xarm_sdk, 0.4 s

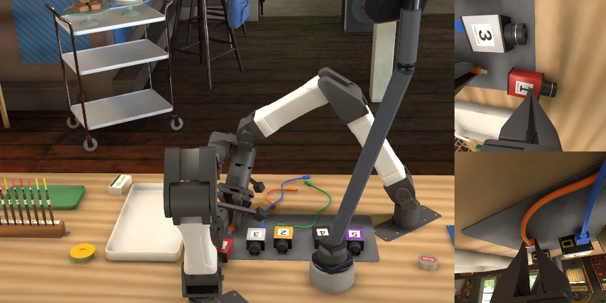R 295 70 836, -33 52 -79, -83 -56 -3, 15. L 209 166 864, 23 -7 -97, -60 77 -20, 1. Camera -872 801 1745, 76 -47 -45, -54 -84 -4
right.set_servo_cartesian([294.8, 70.0, 835.9, -178.1, 38.1, -54.6])
right.set_gripper_position(169)
left.set_servo_cartesian([208.7, 165.5, 863.5, -168.3, 8.0, -140.6])
left.set_gripper_position(6)

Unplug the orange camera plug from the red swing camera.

right.set_servo_cartesian([306.3, 40.4, 877.5, -172.9, 38.4, -53.3])
right.set_gripper_position(114)
left.set_servo_cartesian([208.1, 166.0, 864.0, -168.5, 8.0, -140.6])
left.set_gripper_position(14)
